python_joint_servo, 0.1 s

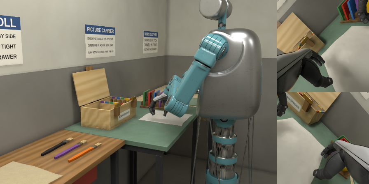R joints 42 63 -78 131 11 -70 82, 372 -240 55, 0 0 -100, 100 -3 0, 53, tips 15 13 124, 21 81 125, 4 81 125. L joints 31 11 -68 110 -6 -95 66, 377 -9 53, 1 0 -100, -100 3 -1, 54, tips 15 -13 124, 21 -81 125, 4 -82 125. Torso joints 369. Base. Camera -145 1436 465, 41 -89 -18, -91 -42 1
right.servo_j([0.734, 1.100, -1.370, 2.282, 0.192, -1.215, 1.427])
right.gripper.move(0.053)
right.move_thumb(0.015, 0.013, 0.124)
right.move_index(0.021, 0.081, 0.125)
right.move_middle(0.004, 0.081, 0.125)
left.servo_j([0.539, 0.185, -1.192, 1.927, -0.107, -1.667, 1.156])
left.gripper.move(0.054)
left.move_thumb(0.015, -0.013, 0.124)
left.move_index(0.021, -0.081, 0.125)
left.move_middle(0.004, -0.082, 0.125)
torso.move(0.369)
base.move(0.000, 0.000, 0.000)

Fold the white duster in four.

right.servo_j([0.729, 1.097, -1.372, 2.274, 0.184, -1.210, 1.430])
left.servo_j([0.536, 0.186, -1.193, 1.923, -0.109, -1.660, 1.158])
